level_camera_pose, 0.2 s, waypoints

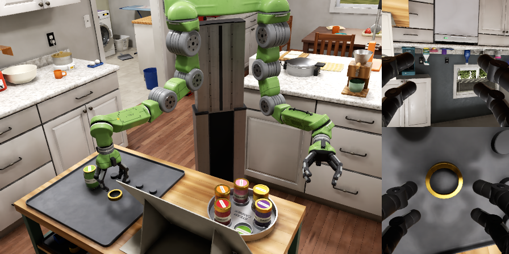R -352 803 1092, 1 100 1, 76 -1 65, 59, tips 18 -38 147, 18 38 146, -18 38 147, -18 -38 147. L 423 719 955, -26 34 -90, 96 0 -28, 68, tips 19 42 146, 18 -42 147, -18 -42 147, -18 42 147. Base. Camera 883, -2 46 89, 100 5 0
R412701523501600501576499565059t500500500i500500500m500500500r500500500 L606680489474534410596500472068t500500500i500500500m500500500r500500500 B500500500

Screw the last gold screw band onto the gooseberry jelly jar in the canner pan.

R411707523500600500575500566060 L606680489474534410596500472067
